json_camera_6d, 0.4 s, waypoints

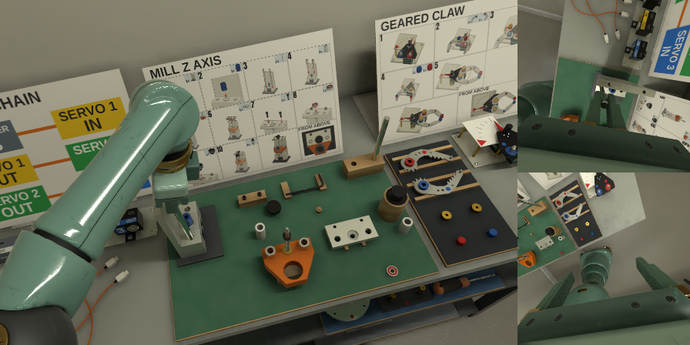R 518 -85 394, 7 58 81, 100 -6 -5, 110. L -150 51 617, -14 61 78, -22 -79 57, 11. Base. Camera 737, -7 -57 -82
{"right": {"position": [0.518, -0.085, 0.394], "rotation": [-0.022, -0.815, 0.579, 0.997, -0.060, -0.048], "gripper": 0.110}, "left": {"position": [-0.150, 0.051, 0.617], "rotation": [-0.964, 0.093, -0.248, -0.224, -0.788, 0.574], "gripper": 0.011}, "base": [0.000, 0.000, 0.000]}

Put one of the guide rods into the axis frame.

{"right": {"position": [0.518, -0.085, 0.394], "rotation": [-0.021, -0.817, 0.577, 0.997, -0.060, -0.048], "gripper": 0.110}, "left": {"position": [-0.149, 0.060, 0.630], "rotation": [-0.964, 0.093, -0.248, -0.224, -0.787, 0.576], "gripper": 0.000}, "base": [0.000, 0.000, -0.001]}
